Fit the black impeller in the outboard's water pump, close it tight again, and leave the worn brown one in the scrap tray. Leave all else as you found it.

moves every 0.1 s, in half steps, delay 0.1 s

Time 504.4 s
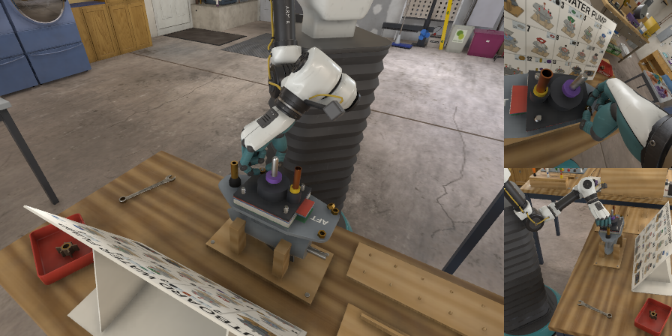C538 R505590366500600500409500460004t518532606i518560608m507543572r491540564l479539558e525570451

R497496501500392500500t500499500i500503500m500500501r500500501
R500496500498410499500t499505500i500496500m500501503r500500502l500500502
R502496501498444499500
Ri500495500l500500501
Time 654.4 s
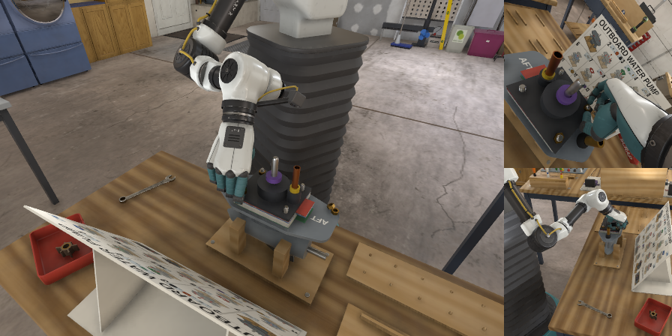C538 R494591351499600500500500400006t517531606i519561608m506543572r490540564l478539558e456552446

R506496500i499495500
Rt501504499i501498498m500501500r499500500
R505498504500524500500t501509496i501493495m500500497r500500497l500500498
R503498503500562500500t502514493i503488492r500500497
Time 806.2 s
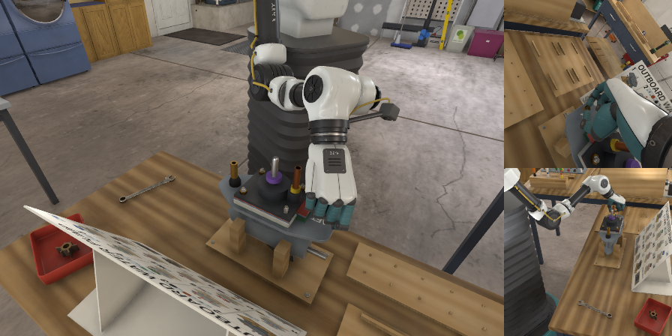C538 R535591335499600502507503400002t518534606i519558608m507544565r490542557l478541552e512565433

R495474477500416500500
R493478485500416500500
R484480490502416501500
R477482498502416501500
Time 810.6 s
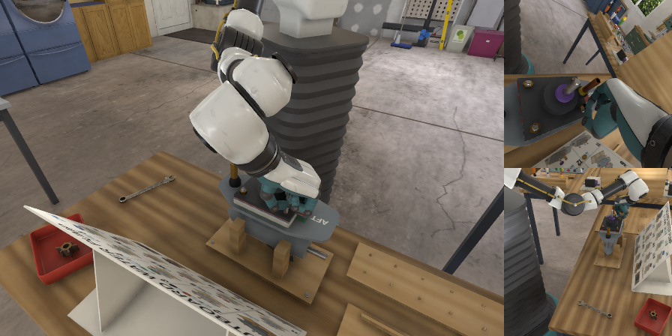C538 R516588338500600500597500523000t517540606i519551606m506543568r490541561l478540555e491541408

Ri500499500
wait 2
R498498506
R498492506
R501486504i500499500
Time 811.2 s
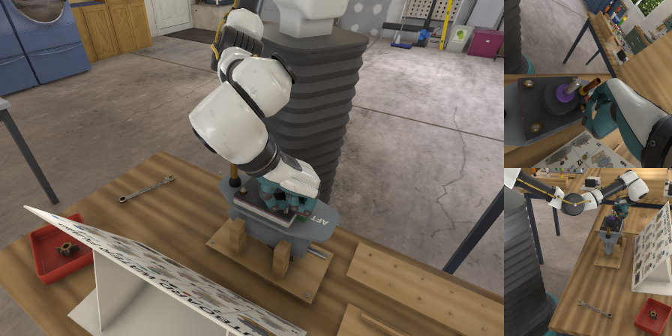C538 R515588338500600500597500523000t517540606i519551607m506543568r490541561l478540555e491541408

R501482503i500499500
R503482503t500498500i500503500m500500501r500500501l501499501
R501486504t500492501i499510501m500500502r500500502l500500502
R501490504t500488502i498514501m500500502l500500503
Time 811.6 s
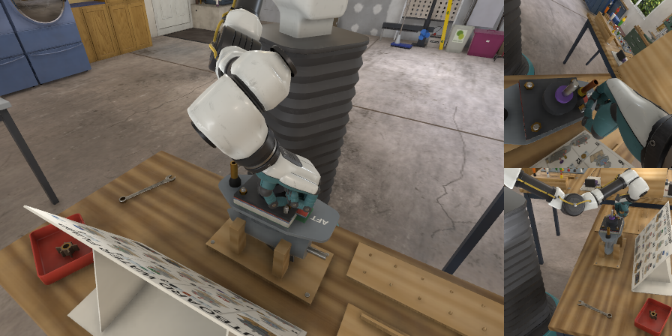C538 R515586338500600500597500523000t517539606i519553607m506543569r490541562l479540556e491541408

R501494504m500500502r500500502l500500502
Rt500495500i499506500m500500502r500500502l500500502
Rm500500504
Rr500500502l500499501
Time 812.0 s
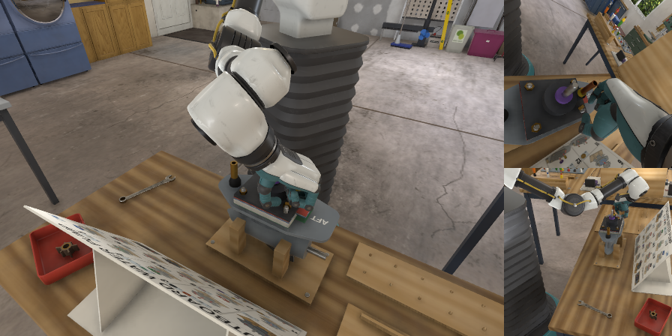C538 R515585338500600500597501523012t517528607i517567608m506543572r490541564l478540559e490541408

hold
Ri500499500r500499501
Rt500501500
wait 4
R501496504499510497500
R501496504499520496500
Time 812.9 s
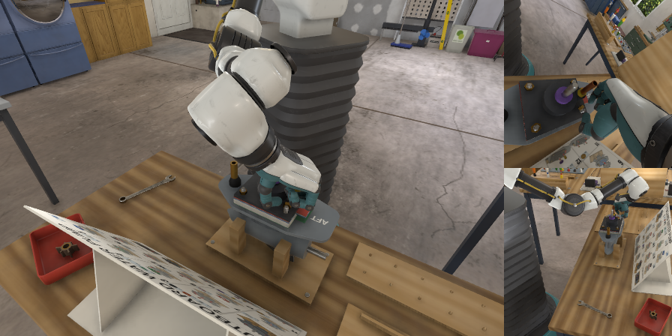C538 R516585338500600500598500521011t517529607i517566608m506543574r490540566l478539559e490541409

R500498506499526496500
R499498508499526496500
R501498509499526496500
R502498507500526494500
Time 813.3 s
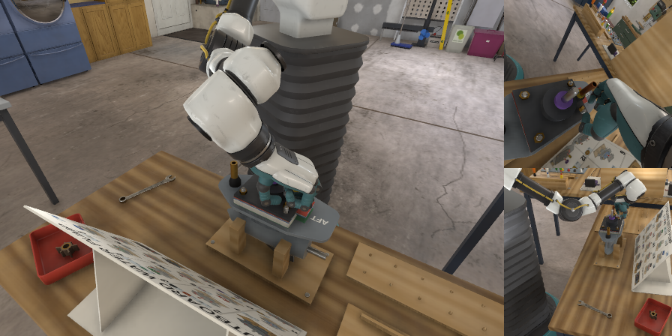C538 R515586339503600499600497505011t517529607i517566608m506543574r490540566l478539559e483545414

R502498507500526494500
R502498507499526496500
R500498506499526496500
R502500507499524496500
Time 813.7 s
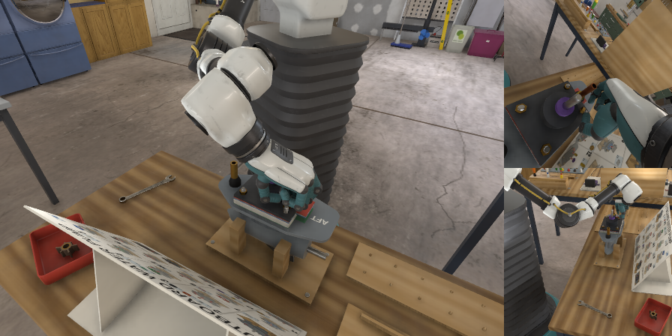C538 R516586340506600499599494487011t517529607i517566608m506543574r490540566l478539559e476547418

R500510506
R501520504500506500500
R501522503
R502518501
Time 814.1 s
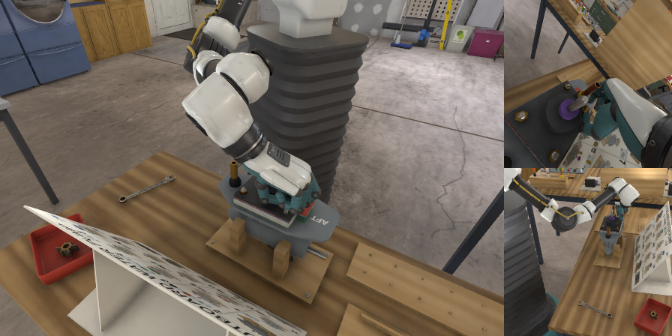C538 R516589340507600498598493481011t517529607i517566608m506543574r490540566l478539559e475548421

R501508503
hold
hold
Rt500499500
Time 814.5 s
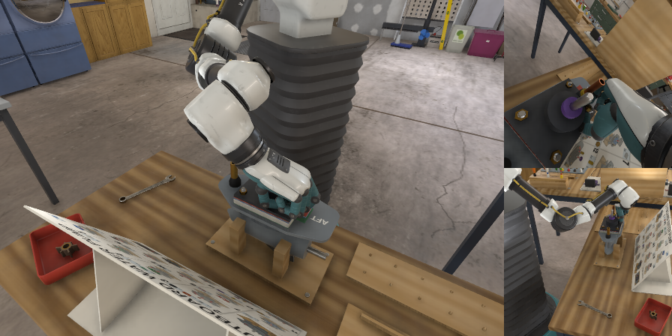C538 R516591340507600498598493481011t517529606i517566608m506543574r490540566l478539559e475548421

hold
hold
Rt501499500
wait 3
R502498501
Rt500504501i501494500
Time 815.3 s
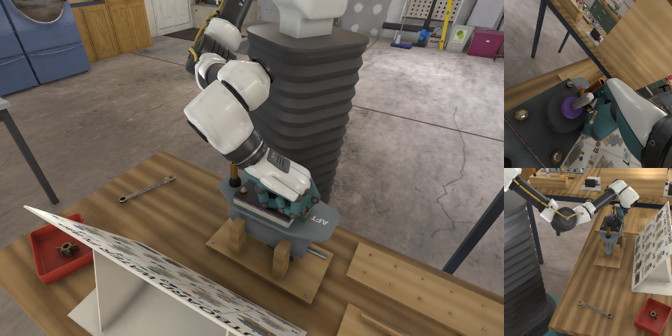C538 R516591340507600498598493481012t518528606i517566608m506543574r490540566l478539559e475548421

R504498501
Rt500504500i501494499
Ri501494500
Rt500502500
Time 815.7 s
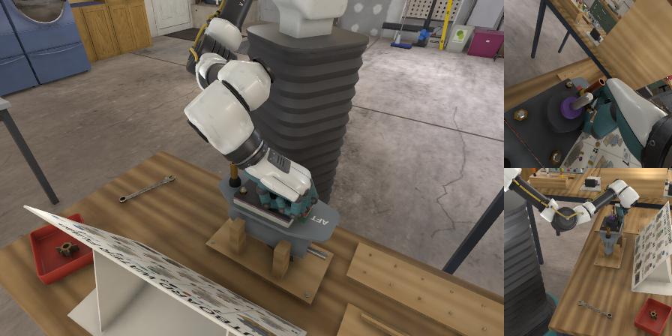C538 R516591340507600498598493481005t518532606i518560608m506543574r490540566l478539559e476548421

Rt500499500i500499499
Rt500501498i500498497m500500497r500501498l501500498
Rt500503498i500497497r500500497
Rt500504498i500495498m500500497l501501497
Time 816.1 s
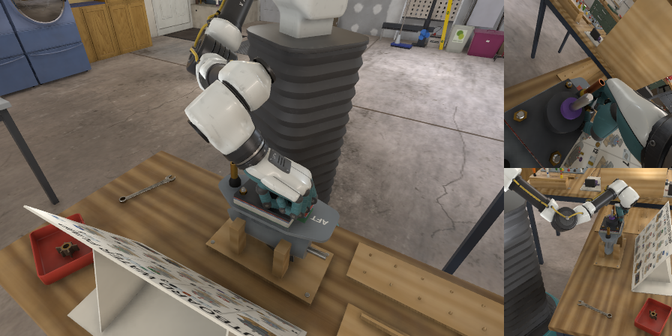C538 R516591340507600498598493481004t518532606i519558607m506543573r490541565l479539558e476549421

Rm500500497r500500497
Rt500503499m500500497r500500497l501500498
Rm500500497r500500497l500500498
Rt500502499i501495498m500500497r500500497l500500498
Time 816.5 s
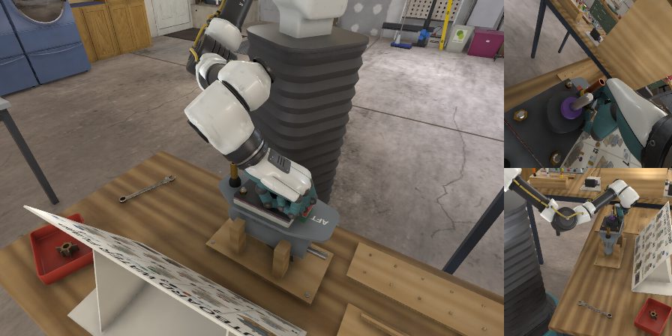C538 R516591340507600498598493481002t518534606i518558607m506544569r491540561l479540555e476548421

hold
Rm500500497r499501497l500501498
hold
Rm500500497l500501498
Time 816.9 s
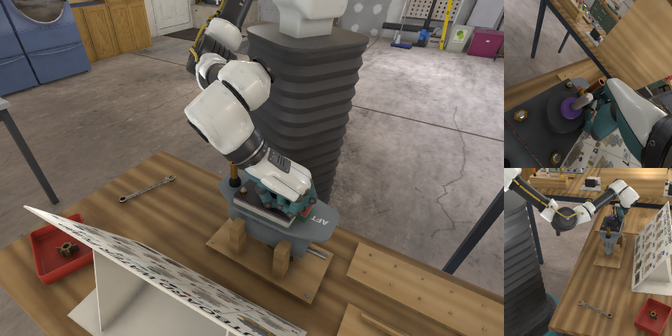C538 R516591340507600498598493481002t518534606i518558608m506544565r490541558l479541552e476548421

Rt500501499i501496498m500501499r500502499
hold
R501496503
R501494503m500500501r500500501l500500501
R501490503
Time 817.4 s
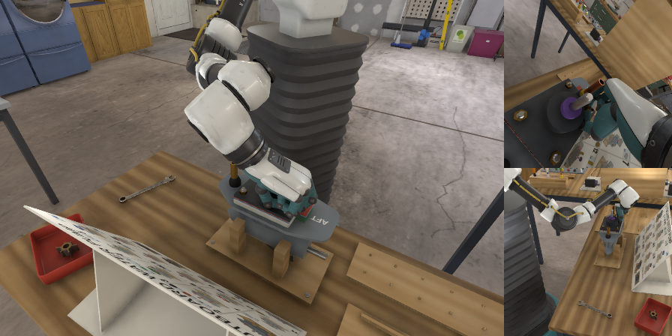C538 R516591340507600498598493481002t518534605i519558607m506544564r490542557l478541552e476548421

R501488503
R501486503t500503499i500495499
R501486503
R501488503m500501499r500501499l500501499
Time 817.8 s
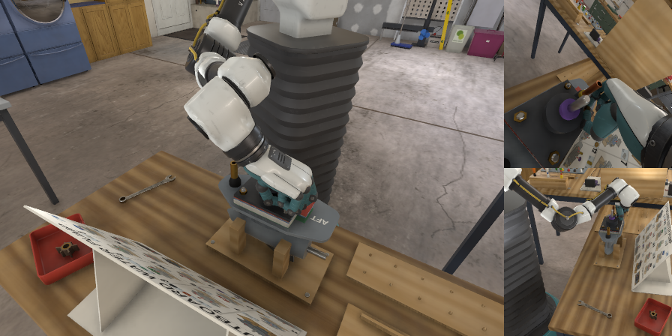C538 R516589340507600498598493481002t518534606i518557608m506544565r490542558l478541552e475548421

hold
R501494503
hold
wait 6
R502486501500502500500
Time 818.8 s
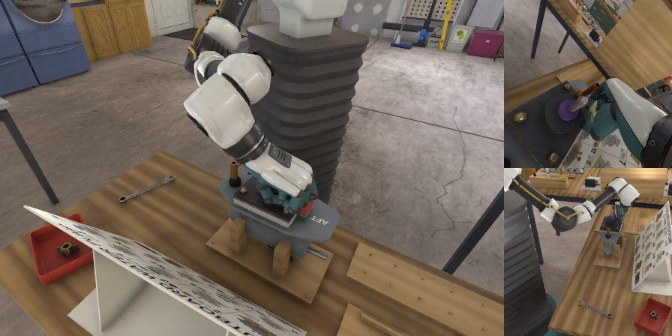C538 R516588340507600498598493481002t518534606i518557608m506545564r490543557l478542551e475548421

R505478498499506504500
R513478487496516511500
R522488478495528520500
R533498467491544526500
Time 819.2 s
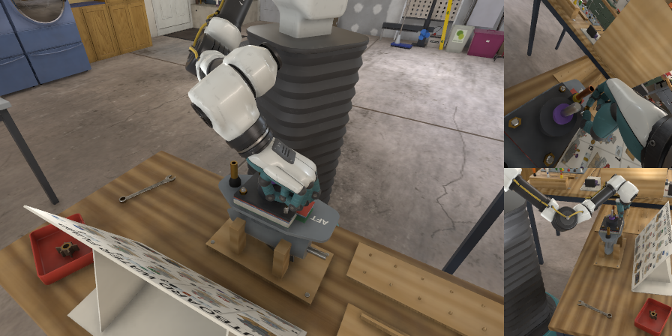C538 R517586337500600497596499472002t518534606i518557608m506545564r490543557l478542551e478549420

R540506463486556529500
R543510468479562529500
R544512477475564529500
R538512494473564529500
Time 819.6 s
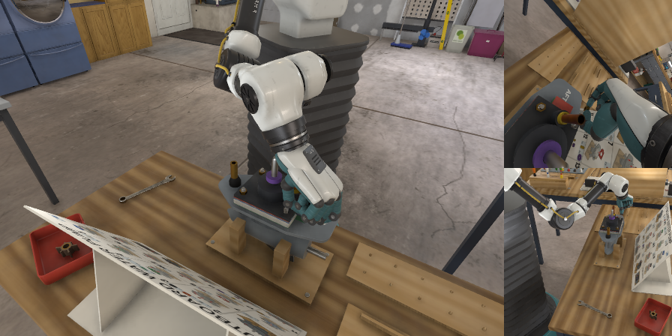C538 R524588331480597490578510438002t518534606i518557608m506545564r490543557l478542551e496558423

R537512509471562528500
R534512524467560529500
R534510535464556530500
R531510540465548528500
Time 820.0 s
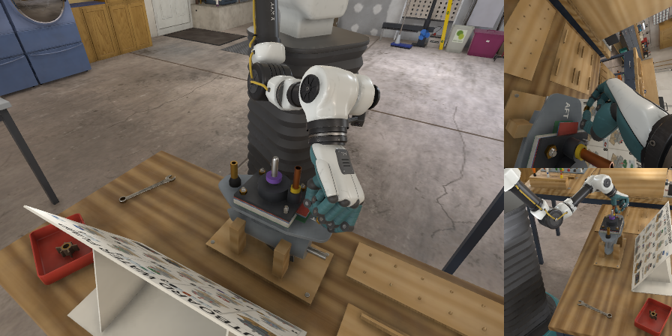C538 R529590333458589484546506411002t518534606i518557608m506545564r490543557l478542551e516566434

R527508539467540527500
R517512529476526521500i501495497m500500499r499500499
R511516518485514514500
R503514510
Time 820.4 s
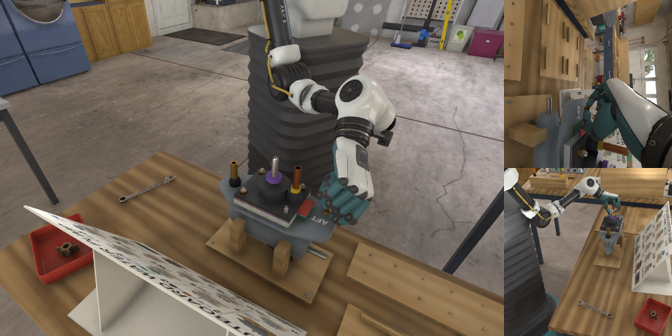C538 R533592338443579480527495404002t518534606i518557608m506545563r490543556l478542551e526568443

R501508504497502503500
hold
hold
hold
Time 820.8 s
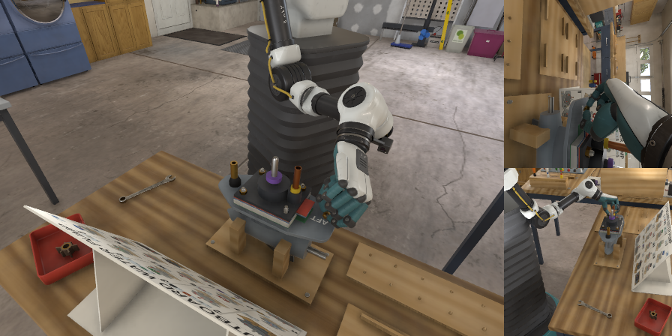C538 R533594338441578479527494404002t518534606i518557608m506545563r489543556l478542551e526569444

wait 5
R501500503
R501502503
R501506503
R499506502
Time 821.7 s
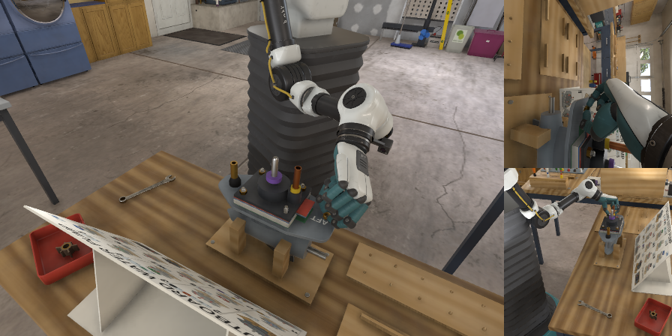C538 R533594338442578479527494404002t518534606i518557608m506545563r489543556l478542551e526569444

R499504502
Rt500502499i501496498
Rt500501500i500499500
Rt500499500i500501500
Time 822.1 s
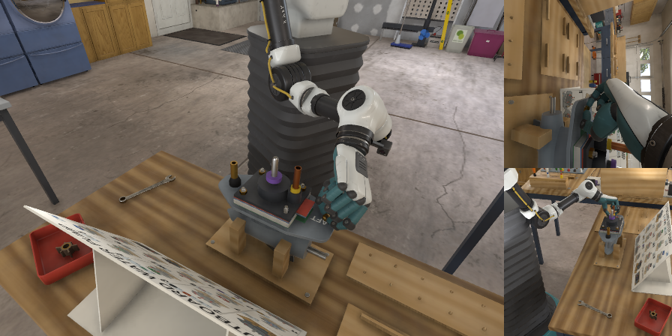C538 R533595338442578479527494404002t518534606i519557608m506545563r489543556l478542551e526569444

Rt500496500i499503500
Rt500494500i499505500
Rt500494501i499508499m500499505r500498503l501498503
Rt500499500i500505499m500498507r501497504l500499503
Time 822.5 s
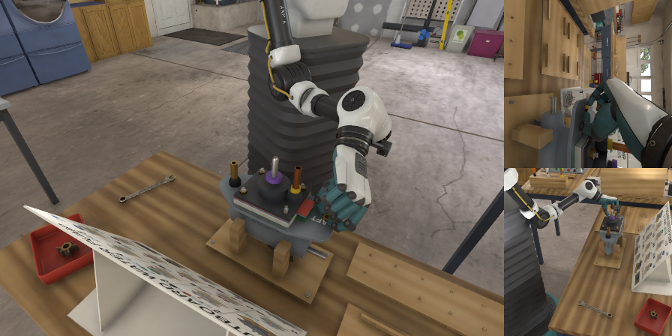C538 R533596338442578479527495404010t518529606i518561608m506545563r489543556l478542551e526569444

Rm500498508r501498506l500499504
Rm500500506
hold
Rm500500502r500500502l500500502
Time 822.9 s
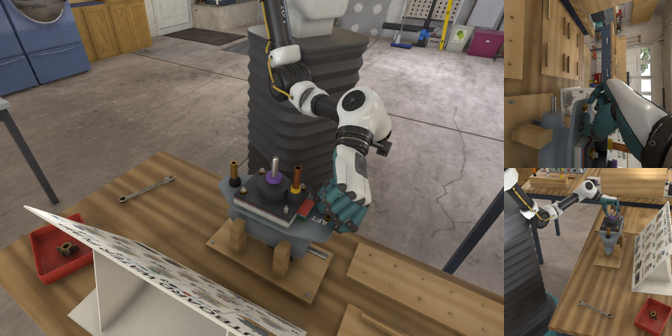C538 R532595338441578479527495404011t518529606i518565607m506543572r490540562l478540556e526569444

Rr500500502
Rm500500501r500500503l501499503
hold
Rl501499502
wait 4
R501488503500504494500
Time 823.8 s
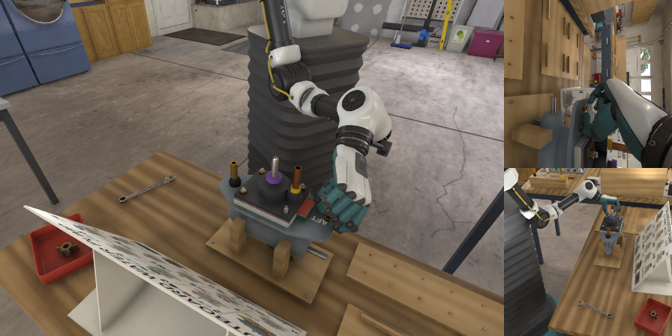C538 R533595338442578479527495404010t518529606i518565607m506543574r490540566l479539560e526569444

R501480503498508487500
R501476503498518474500
R499482502499526460500
R499488502501536448500
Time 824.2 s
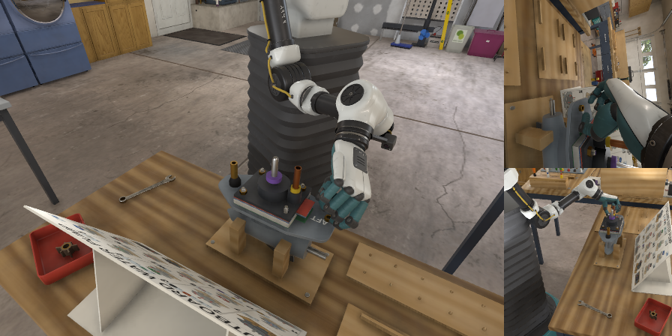C538 R533593339449585483518491402010t518529606i518565607m506543574r490540566l479539560e526569444

R499494504503542442500
R501498504506544441500
R499500504508542446500
R501502504509534456500
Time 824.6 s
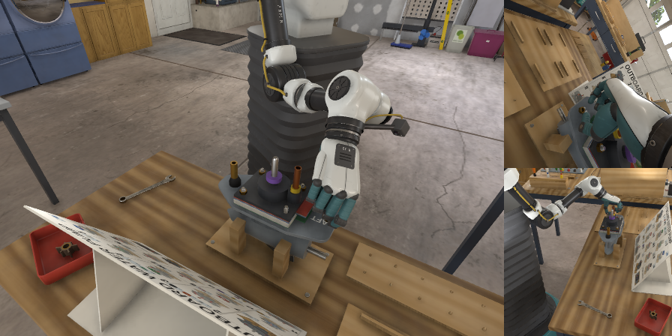C538 R534593339481598494489492401010t518529606i518565607m506543574r490540566l479539560e522568440

R501502504507526468500
R501500504504514482500
hold
R501496503
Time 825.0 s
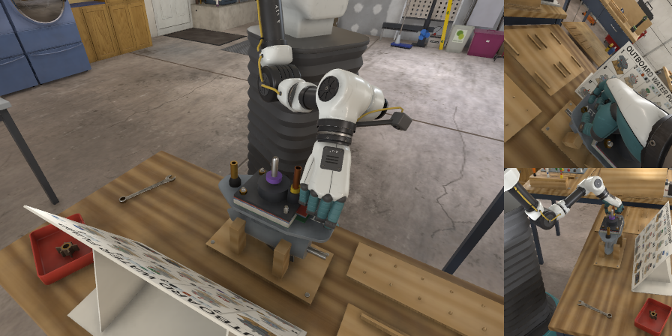C538 R534594340500600500473500404010t518529606i518565607m506543574r490540566l479539560e518567438

hold
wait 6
R501504503
R501512503
R503516503
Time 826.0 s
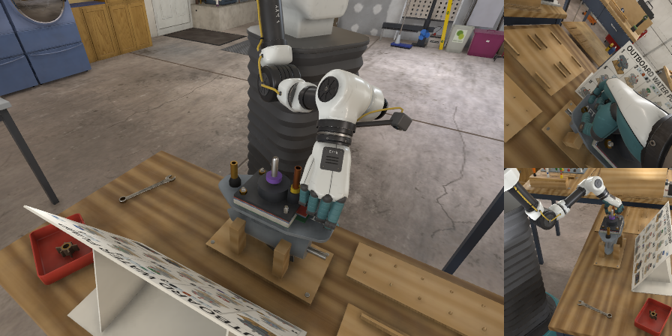C538 R534595340500600500473500404010t518529606i518565607m506543574r490540566l479539560e518567438

R503514503
hold
Rt500505500i500496500
Ri500496501
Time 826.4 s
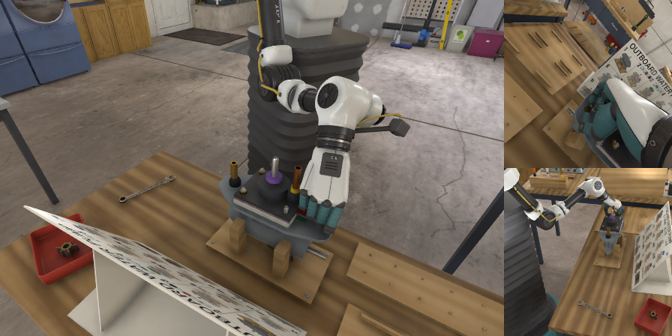C538 R535597340500600500473500404009t518530606i518564607m506543574r490540566l479539560e518568438

Ri500496501
Ri500496500
Rt500501500i501495500
R501500504t500502500
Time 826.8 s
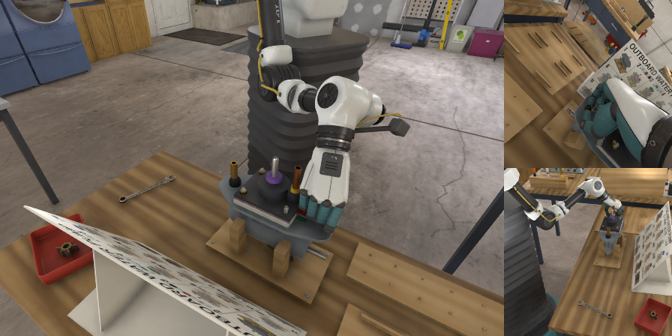C538 R535597340500600500473500404003t518534606i518559607m506543574r490540566l479539560e518568438

Rt500499499i500499500
Rt500502498i500498498m500500497r500500497l500500498
hold
Rt500504499i500497499m500500497r500500497l501500497
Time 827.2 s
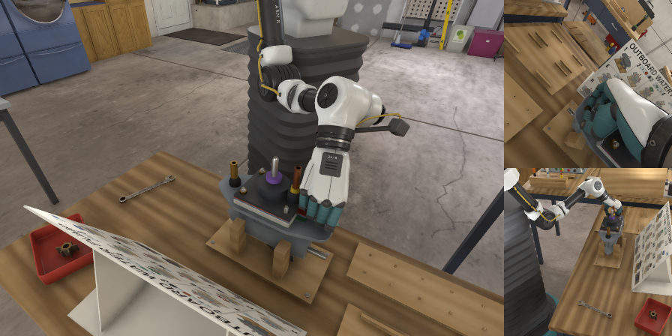C538 R535597340500600500473500404002t518534605i518559607m506544572r490540564l479539558e518568438

Rm500500497r500500497
Rm500500497l501501498
Rm500500497r500500497l500500498
Rm500500497l500500498
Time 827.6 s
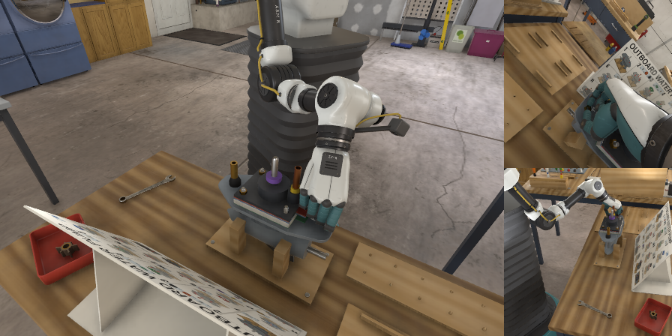C538 R535597340500600500473500404002t518534606i518559607m507544568r491540561l479540555e518568438

hold
Rm500501497r499501498l500501498
hold
hold
hold
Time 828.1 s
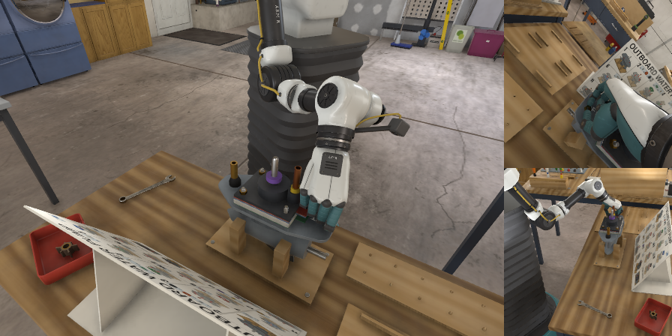C538 R535597340500600500473500404002t518534606i518559607m507545564r490541558l479541553e518568438

R499494502r500502499l500501499
R499486502
R499480502
R501476503
hold
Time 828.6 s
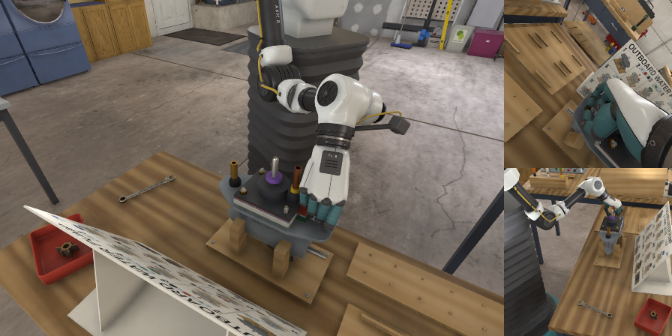C538 R535596340500600500473500404002t517534606i518559607m507545564r490542557l478541552e518567438

hold
hold
R501490496501486498500
R501484490503468499500
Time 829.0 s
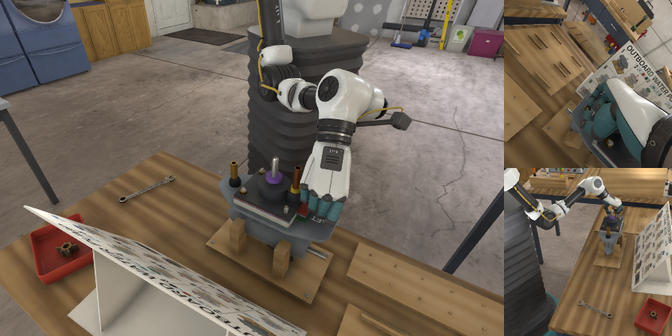C538 R535594340500600500473500404002t517534606i518559607m507545564r490542557l478541552e518567437

R501478479504446499500
R503478473504430501500
R500478470502420501500
R498478474500416500500
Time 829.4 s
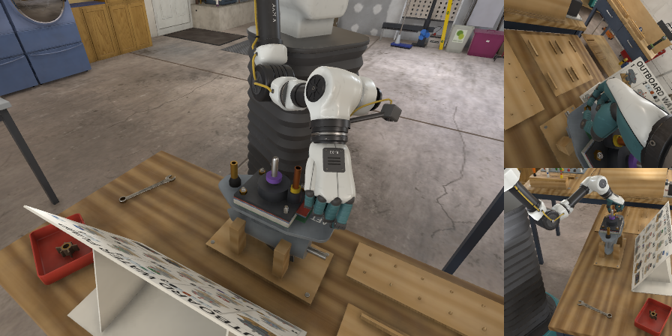C538 R535591336499600503509503400002t517534606i518559607m507545564r490542557l478541552e509564431

R493478478500414500500
R488480485500414500500
R479482493502414501500
R472484501502416501500
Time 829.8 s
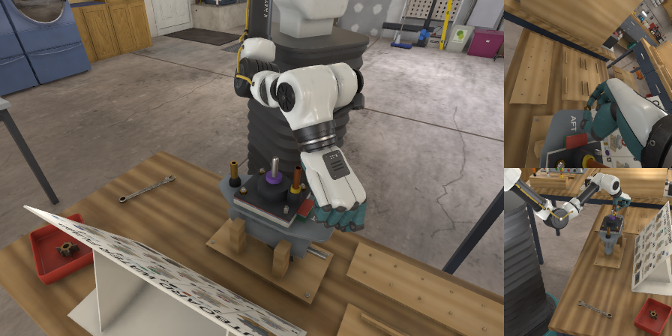C538 R533588331497600502561503421002t517534606i518559607m507545564r490542557l478541552e499558422

R461486508502416501500
R452490515504414499500
R445490523503414499500
R443490529503416497500
